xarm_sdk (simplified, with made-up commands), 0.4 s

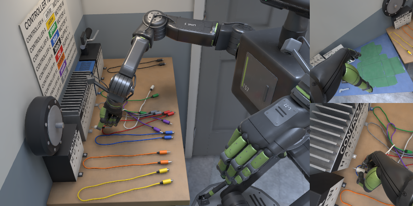R 595 -171 908, 55 35 -76, -22 -82 -53, 1, tips 17 35 106, 19 57 108, 6 46 62, -10 43 56, -22 41 51. L 330 335 1232, 0 0 -100, -100 0 0, 96, tips 15 12 123, 21 -106 124, 4 -106 125, -13 -107 122, -28 -104 102. Base. Camera 579 612 1634, -19 -76 -63, -96 26 -2
right.set_servo_cartesian([595.2, -171.5, 908.0, -144.8, -22.2, -29.8])
right.set_gripper_position(11)
right.move_thumb(17.2, 35.0, 105.9)
right.move_index(18.9, 56.8, 107.6)
right.move_middle(6.3, 45.6, 62.2)
right.move_ring(-10.1, 43.2, 56.0)
right.move_little(-21.7, 41.5, 50.8)
left.set_servo_cartesian([330.0, 334.6, 1231.7, 179.9, -0.2, -90.0])
left.set_gripper_position(850)
left.move_thumb(15.0, 12.0, 123.1)
left.move_index(21.1, -105.7, 124.2)
left.move_middle(4.0, -106.2, 125.3)
left.move_ring(-12.6, -106.9, 121.5)
left.move_little(-28.2, -104.4, 102.2)
base.move(0.0, 0.0, 0.0)

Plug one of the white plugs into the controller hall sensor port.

right.set_servo_cartesian([599.3, -172.9, 904.0, -144.4, -22.5, -29.9])
right.set_gripper_position(0)
right.move_thumb(18.9, 49.0, 98.8)
right.move_index(20.6, 42.8, 99.6)
right.move_middle(6.3, 45.6, 62.1)
right.move_ring(-10.2, 43.5, 55.8)
right.move_little(-21.7, 42.5, 49.8)
left.set_servo_cartesian([329.1, 334.2, 1232.1, 179.9, -0.2, -90.0])
left.move_thumb(15.0, 11.9, 123.1)
base.move(0.0, -0.1, 0.0)
